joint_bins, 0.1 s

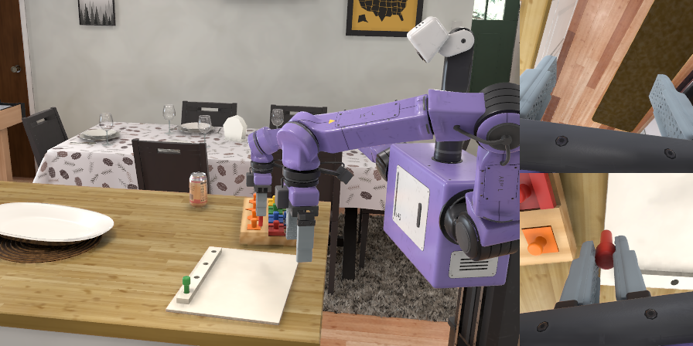R joints 151 82 31 116 -50 -105 67, 427 -388 142, 1 1 -100, 6 100 1, 19. L joints 169 28 22 108 -4 -89 55, 441 225 304, 0 0 -100, 0 100 0, 94. Torso joints 827. Base. Camera 659 1235 757, -13 -95 -29, -99 13 2

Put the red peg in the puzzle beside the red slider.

115 150 149 134 132 104 131 1 128 128 128 128 128 128 128 255 128 128 128 128
